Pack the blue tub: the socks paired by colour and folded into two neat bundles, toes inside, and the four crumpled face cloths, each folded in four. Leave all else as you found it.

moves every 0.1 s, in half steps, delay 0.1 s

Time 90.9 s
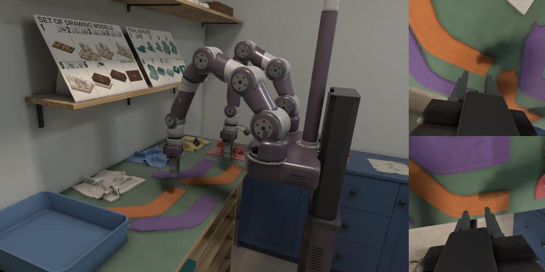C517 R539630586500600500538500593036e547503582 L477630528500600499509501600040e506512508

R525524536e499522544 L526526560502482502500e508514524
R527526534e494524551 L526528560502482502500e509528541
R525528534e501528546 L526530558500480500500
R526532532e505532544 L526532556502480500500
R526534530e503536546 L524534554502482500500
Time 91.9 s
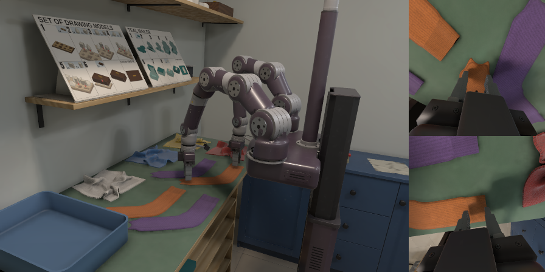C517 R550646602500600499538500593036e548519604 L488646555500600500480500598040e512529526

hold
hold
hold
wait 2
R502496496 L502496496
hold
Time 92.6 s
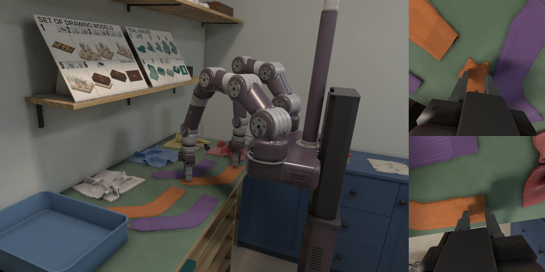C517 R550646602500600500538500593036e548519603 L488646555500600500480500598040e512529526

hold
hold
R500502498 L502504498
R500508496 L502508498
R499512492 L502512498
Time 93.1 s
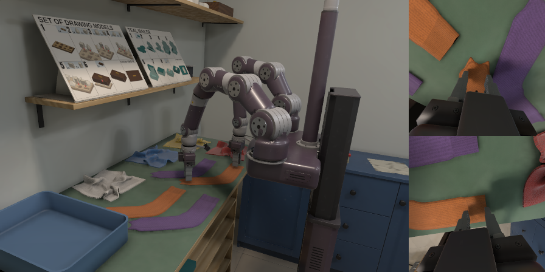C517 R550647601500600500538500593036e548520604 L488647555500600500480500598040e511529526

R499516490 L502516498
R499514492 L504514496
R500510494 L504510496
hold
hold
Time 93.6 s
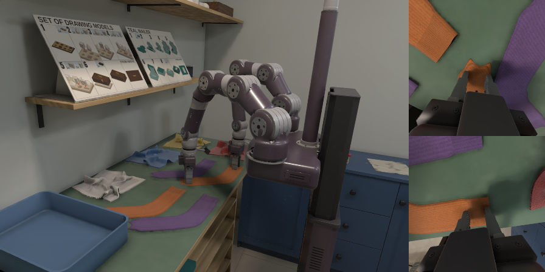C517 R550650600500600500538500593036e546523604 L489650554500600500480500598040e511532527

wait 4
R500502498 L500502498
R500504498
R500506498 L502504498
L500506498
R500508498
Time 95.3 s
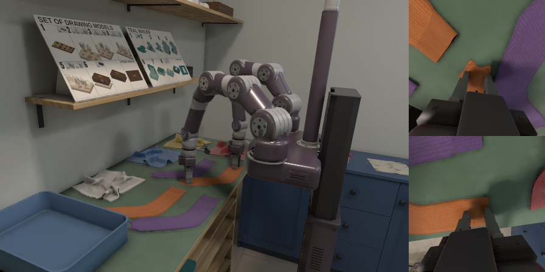C517 R550650600500600500538500593033e546523604 L489650554500600500480500598036e511532527

L502502498500500500497
R500502498500500500497
L502502498500500500497
R502502498500500500497
L502502498500500500497
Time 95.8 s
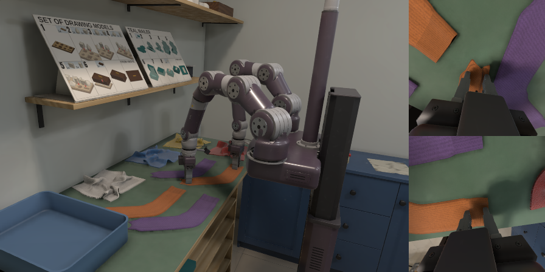C517 R550650600500600500538500593027e546523604 L489650554500600500480500598031e511532527

R502502498500500500497
L502502498500500500497
R502502498500500500497
L502502498500500500497
R500502498500500500497
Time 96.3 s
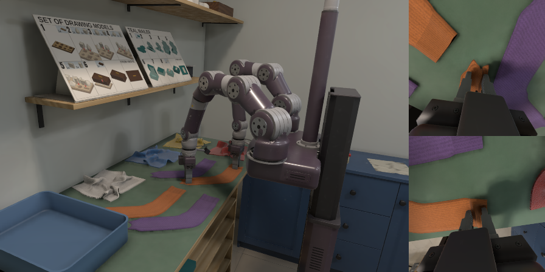C517 R550650600500600500538500593023e546523604 L489650555500600500480500598024e511532527

L500502496500500500497
R502502498500500500497
L502502498500500500497
R500502498500500500497
L502502498500500500497
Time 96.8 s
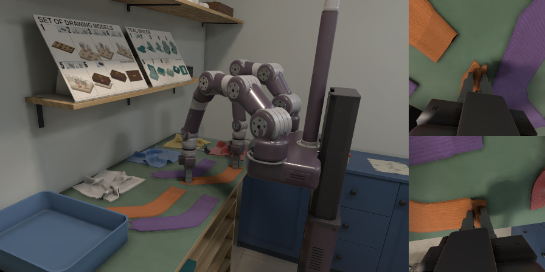C517 R550650600500600500538500593016e546523604 L489650554500600500480500598019e511532527

R502502498500500500497
L500502498500500500497
R500502498500500500497
L502502498500500500497
R502502498500500500497
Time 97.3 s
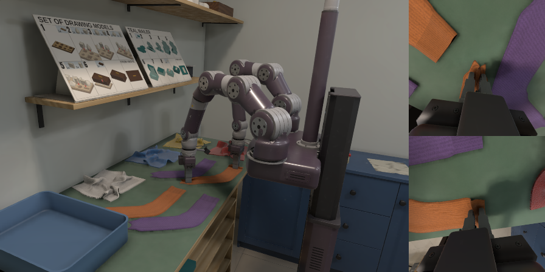C517 R550650600500600500538500593012e546523603 L489650555500600500480500598012e511532527

L502502496500500500497
R500502498500500500497
L502502498500500500497
hold
hold
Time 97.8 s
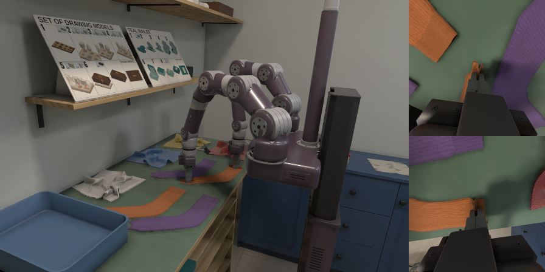C517 R550650600500600500538500593004e546523603 L489650554500600500480500598004e511532527

hold
R502484496500500500497 L504484496500500500497
R502464494 L508464493
R503442486 L511440491
R502426478500500500504 L511426487
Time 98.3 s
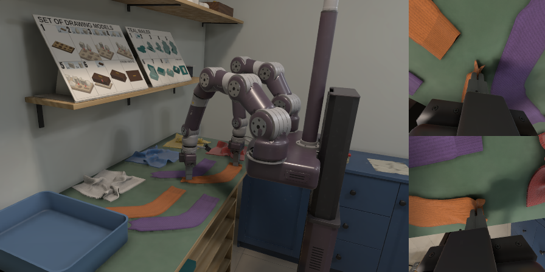C517 R550643599500600500538500593004e548516600 L490643554500600500480500598003e513526525

R498424474 L509424485
R492428472 L503428484500498500504
R488430469 L497430480
R485432463498500500500e535440435 L490432475
R481430453e545446425 L483432463
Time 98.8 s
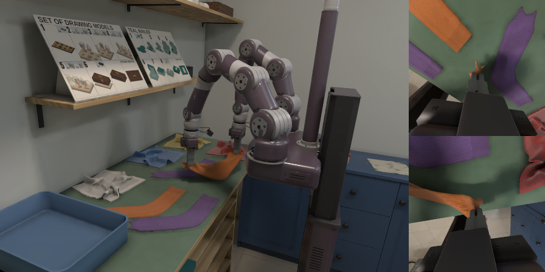C517 R548623591500600500538500593004e555497585 L490623549500600501479499598004e517510517

R476430444e545450423 L478434449
R473438438e537460431 L476440440
R471452434 L471452438
R469470436 L469470438
R468484438 L470484440
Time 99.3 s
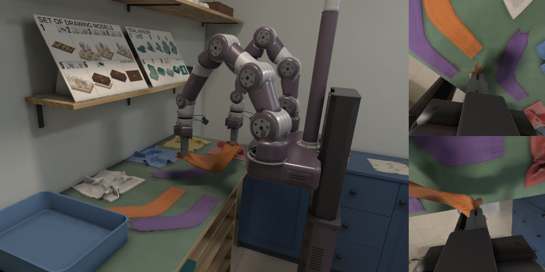C517 R540609575500600501538499593004e564487567 L483609534500600501479499598004e518499504

R469494436 L470494442
R469498436 L470498442
R467498436 L470500440
R465498436 L468500440
R465500436 L466498440
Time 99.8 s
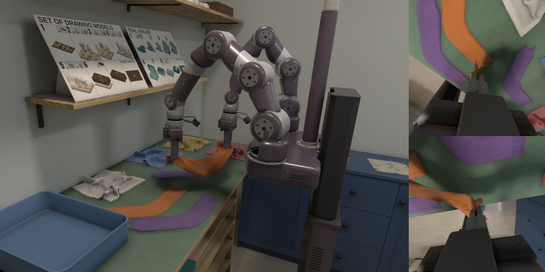C517 R531609559500600501538499593004e560488558 L474609518500600501479500598004e513498495

R463500436 L464498440
R461500435 L462500439
R461500435 L460500439
R459500435 L457500437
R459500435496500502500 L457500437
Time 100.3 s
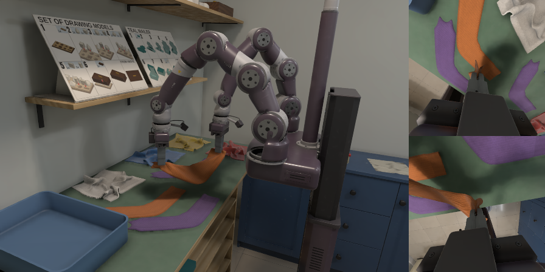C517 R520609542500600501538499593004e554491549 L463609501500600501479500598004e507500486

R457500435 L455500437
R455500433 L455500435
R453502433 L453500435
R453502433 L451502433
R451502431 L449504433
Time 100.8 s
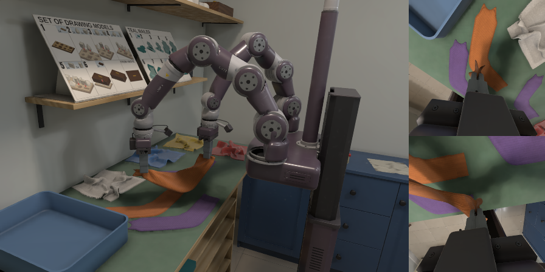C517 R508609524500600500538500593004e547497540 L449609482500600500479500598004e500504477

R451504431 L447502432
R449504431 L447502430
R449504433 L447504434
R460504445 L456504445
R471502460 L469500460
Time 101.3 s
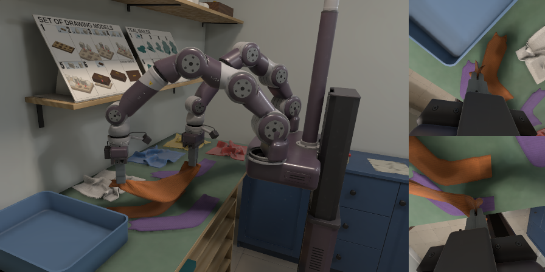C517 R494611506500600500538500593004e540506530 L435611464500600500479500598004e492513467

R486500479 L487498481
hold
hold
hold
hold
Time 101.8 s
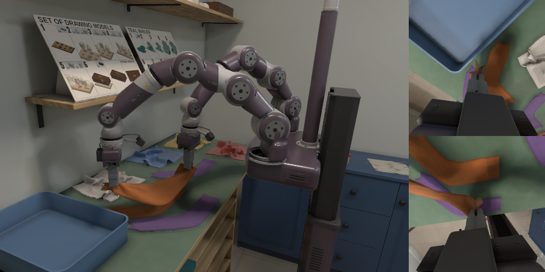C517 R492611504499600500538500593004e539508529 L433611461500600500479500598004e491515466

hold
L502498502
hold
hold
R502500502
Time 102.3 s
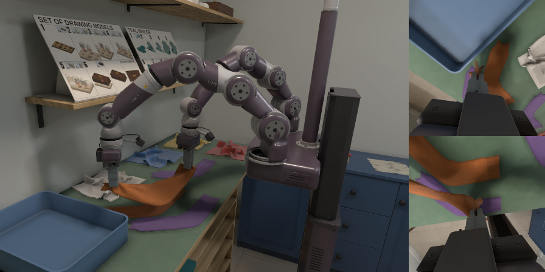C517 R492611503500600500538500593004e539508529 L433611461500600500479500598004e491515466

R502500502
L502498502
hold
R502502504 L500502504
R501510510 L499508508
R495520514 L493518513
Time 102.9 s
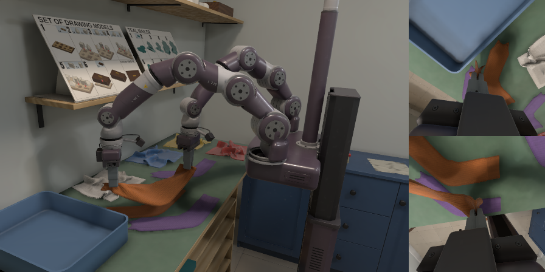C517 R492612504500600500538500593004e538509529 L433612462500600500479500598004e490516466

R491528521 L487528517
R490532523500500500500 L483532521
R488534525 L485534521
R488532525 L485532521
R488532525 L486532523
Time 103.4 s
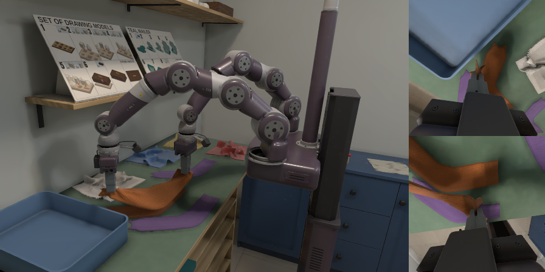C517 R488621510500600500538500593004e533515531 L428620466500600500479500598004e485524469

R486532525 L486532525500500502500
R486532525 L484530523500500504500
R484530525 L484528523498500506500
R484530523 L484528525499500508500
R486530525 L484530525
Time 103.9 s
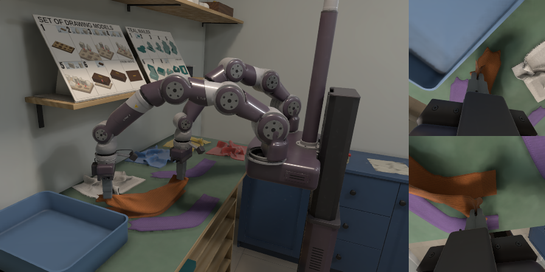C517 R483630516500600500538500593004e527522534 L423630473498600499479500598004e482533473

R486532525 L486532525500500506500
R486534523 L486532523498500506500
R485534521 L487534521498500506500
R487536519 L489536519
R491536517 L491536517500502504500
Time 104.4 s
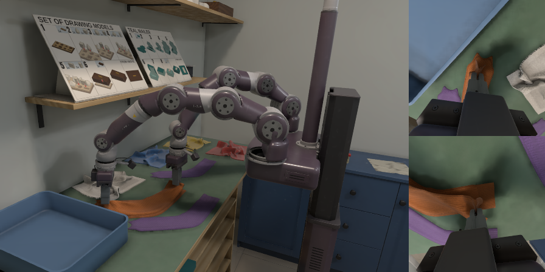C517 R479640522500600500538500593004e522531536 L418639479493600498479500598004e479543477

R495534512 L495532512
R497526508 L497526508
R498516504 L500516504
hold
hold
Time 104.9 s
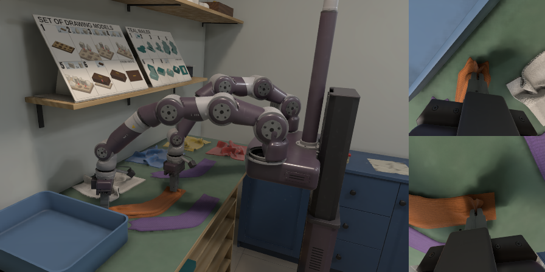C517 R477647524500600500538500593004e520536537 L417647481492600499480500598004e479550478

hold
hold
hold
R504498502
L504496502
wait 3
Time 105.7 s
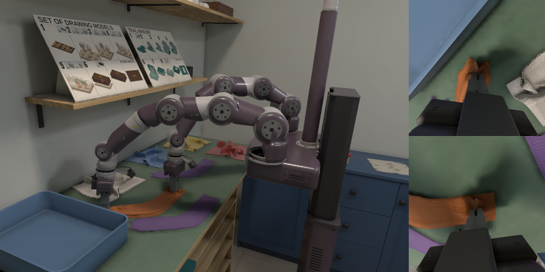C517 R477647524500600500538500593004e520536537 L417647481492600499480500598004e479549478

R502502502 L502502500
R502506502 L502506500
R502504500
hold
L504498502
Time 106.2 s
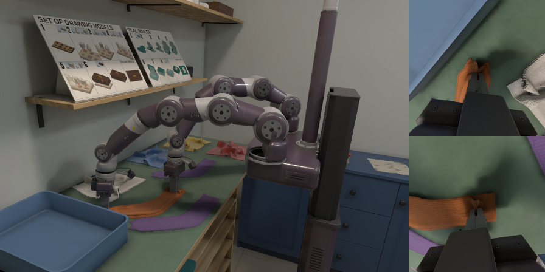C517 R477648524500600500538500593004e520537537 L417648481492600499480500598004e479550478

hold
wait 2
R505500508500500500534 L502498500500498500538
R509500515
R509498517
R509498515
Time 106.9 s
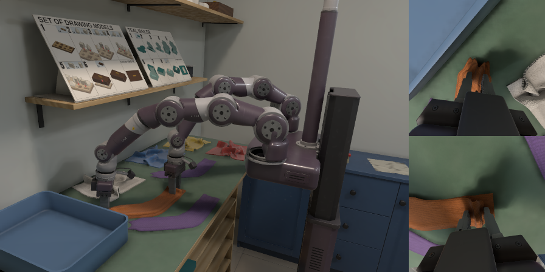C517 R478648526500600500538500593038e520536538 L417648481492600499479500598042e479551478

R507498510
hold
hold
hold
R504480502 L506478502
R506460504 L508458503
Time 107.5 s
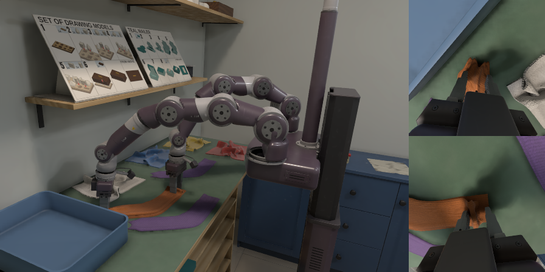C517 R479648528500600500538500593038e521534539 L417648481492600499479500598042e479549478

R514450501 L516448499500502496500
R524450494 L528450492500502494500
R543458483 L547458483502500494500
R564468473 L564466473501498492500
R578478466 L574476469501500492500
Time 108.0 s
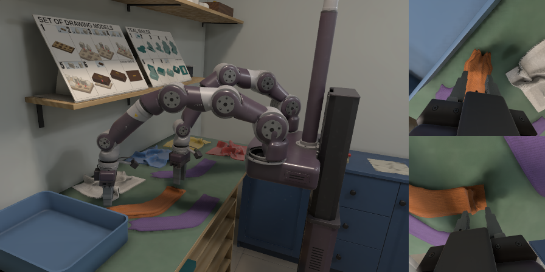C517 R486636526500600500538500593038e527521537 L424636479495600499480500598042e482533475

R582486466 L578484468501500492500
R576500468 L574498471
R566514471 L568512475
R560530474 L563530477
R556542474e507510483 L559542478e497502484
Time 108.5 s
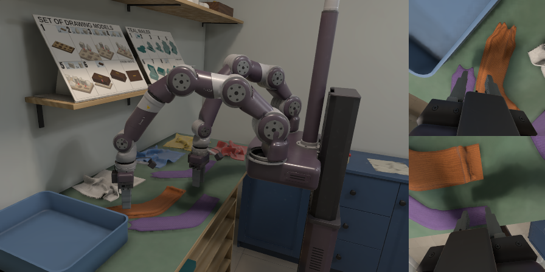C517 R505636517499600500538500593038e535517529 L443636471499600500479500598042e488524470

R547542479 L549542482
R533534486 L535532487
R520520493 L520518495
hold
hold
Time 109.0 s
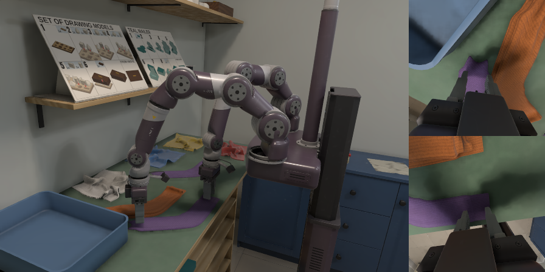C517 R514645512500600500538500593038e535522525 L452645467500600500479500598042e487526468

hold
R502504502 L502502500500500502500
R502510502 L504508500498500506500
R502516502 L506516500499500508500
R502520502 L504518502499500510500
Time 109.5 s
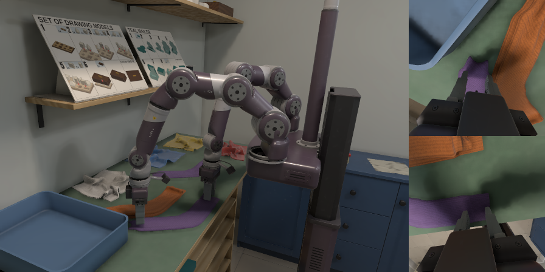C517 R514647513500600500538500593038e534524524 L453646467497600499479500598042e487527468

R502518502 L504516502499500508500
R500512502 L506510502498500506500
R502506502 L504504502
hold
hold
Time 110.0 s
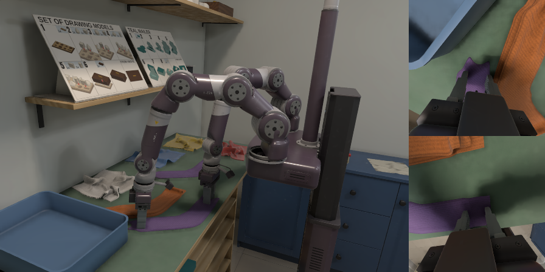C517 R514650513500600500538500593038e533527524 L453650467492600498479500598042e486529469

hold
R502500502500500500496 L502500502500500502496
hold
R502502502500500500496 L504498502500500500496
hold
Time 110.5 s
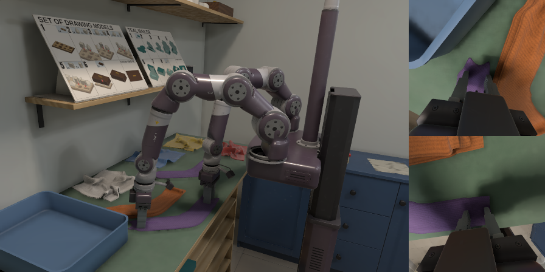C517 R514650513500600500538500593031e533527524 L453650467491600498479500598034e487529469

R502500500498500500496 L502500500500500500496
hold
R502500500500500500496 L500500502500500500496
hold
R502502500500500502496 L502498500500500500496
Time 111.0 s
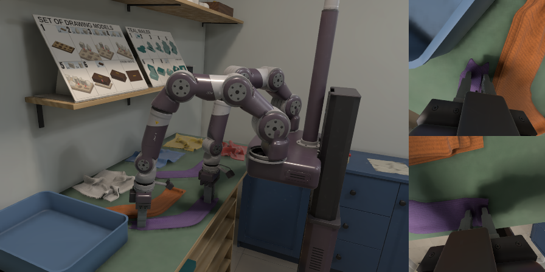C517 R514650513500600500538500593024e533527524 L453650467492600498479500598027e486529469

hold
R502500500500500500496 L502500502500500502496
hold
R502500502498500500496 L502500500500500500496
hold
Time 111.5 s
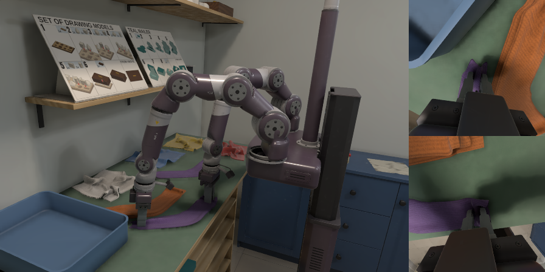C517 R514650513500600500538500593013e533527524 L453650467491600499479500598016e486529469

R502502500500500500496 L502500502500500500496
hold
R502500500500500500497 L500500500500500500497
hold
R502500500500500502497 L502498502500500502497
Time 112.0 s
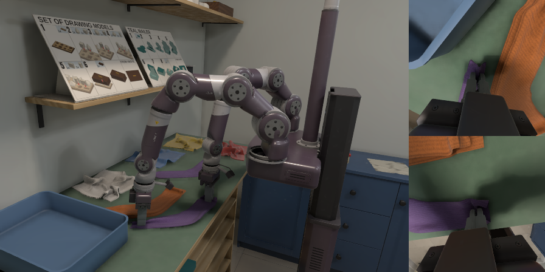C517 R514650513500600500538500593004e533527524 L453650467492600499479500598009e486529469

hold
hold
hold
L502500500500500500497
R502500502500500500506
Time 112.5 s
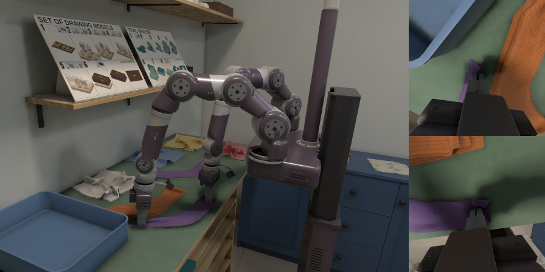C517 R514650513500600500538500593002e533527524 L453650467491600499479499598003e487529469

hold
L502500502498500500506
hold
L502500500500500500500
hold
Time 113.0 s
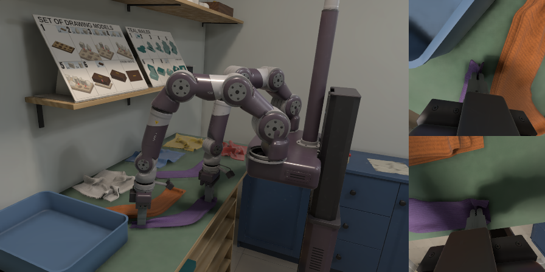C517 R514650513500600500538500593002e533527524 L453650467491600498479500598004e487529469

hold
hold
hold
R504484500500500500504 L504484500500500500504
R506466500 L506466500
R508448499 L508446503
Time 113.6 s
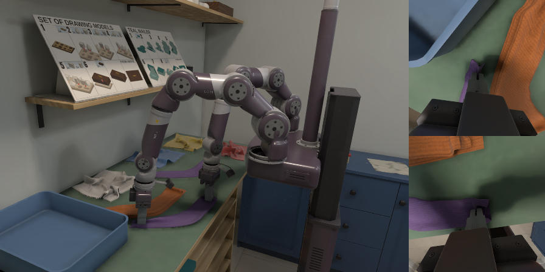C517 R514647513500600500538500593002e535524524 L453647467491600499479500598004e488526469

R508436499 L510434505
R508432499 L511434509
R506436502 L511436511
R505438510 L511438519
R508438522 L512438527
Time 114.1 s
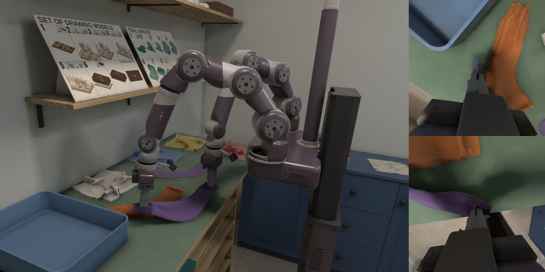C517 R515629513500600500538500593002e542509529 L456629470491600498479500598004e496511471

R513440539 L515438541
R518442555 L520442555500500500500
R523452565 L521452563
R523464569 L521464567
R519480571 L519480569
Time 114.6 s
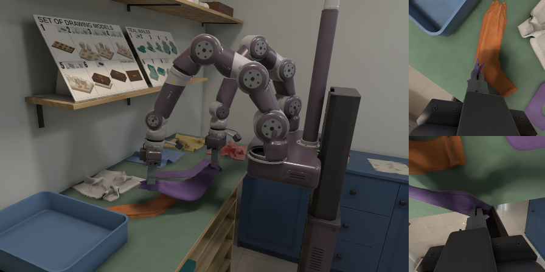C517 R520615527500600499538501593002e550497541 L460615484491600498480500598004e505501479

R517494573 L517492573
R516500581 L516498581
R516502589 L516500589
R515502599 L515500599
R514502605 L514500605
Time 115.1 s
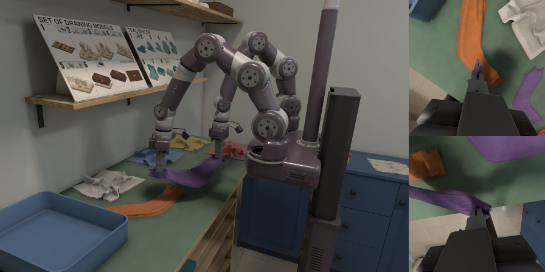C517 R523615550500600499538501593002e552494554 L464614507491600498479500598004e508501492

R512500607 L512502607502500498500
R512500607 L510502606
R510502606504500500500 L507502604
R507504602 L505502600
R505502594 L503502594
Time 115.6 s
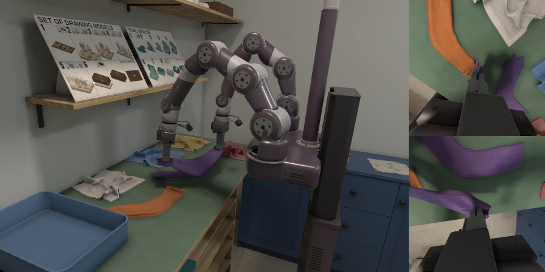C517 R526615578500600499538501593002e553494571 L466615535492600498479501598004e509508507

R502502586 L500502584
R499502572 L497502570
R496504558 L494504557
R493510541 L493510541
R490516527 L490516527
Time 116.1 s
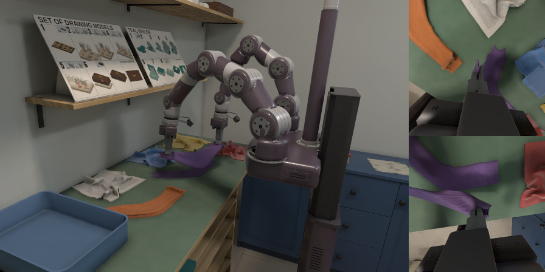C517 R525617596500600499538501593002e552497581 L465616554493600498479500598004e509515517

R489534519 L489534517500500502500
R489550513 L489550513
R487548515 L487548515500500504500
R483538521 L483538519500500506500
R482530523 L484532523500500506500
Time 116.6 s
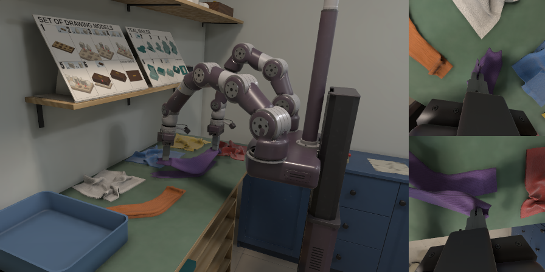C517 R521628602500600499538501593002e545507587 L461627559490599497479500598004e505527522

R482528523 L482530523500500506500
R482532523 L482530523500500506500
R481534521 L483532521500500506500
R483534521 L483536519500500506500
R485534519 L485536519500500506500
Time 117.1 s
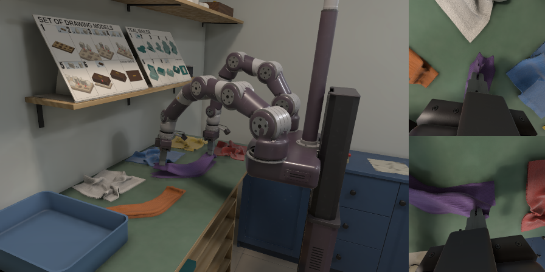C517 R515637609500600499538501593002e539516593 L456637566486599497479500598004e504540527

R489536515 L487536517500500506500
R491536511 L491536511
R494528506 L494528506
R498518502 L496518504500502502500
R500508500 L500510500
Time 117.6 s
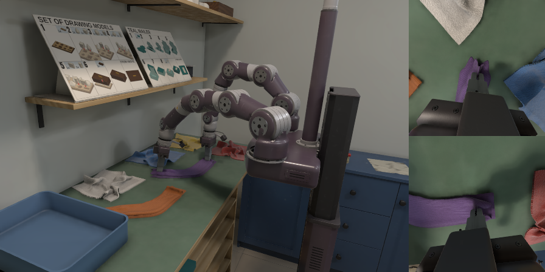C517 R513646612500600499538501593002e536525596 L453646569483598496480500598004e503551529

hold
hold
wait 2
L500498496
R500498494 L500498494
L500498494
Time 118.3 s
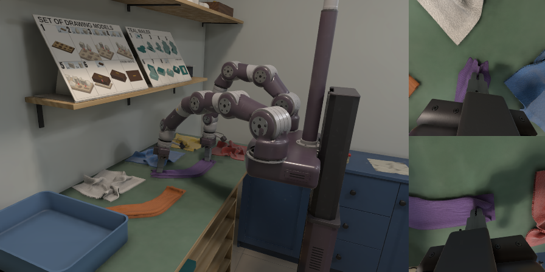C517 R513647612500600500538501593002e536525596 L453646569483598496480500598004e503552529

hold
hold
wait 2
R504502496 L502502498
R504508496 L502506496
R506510496 L502508496
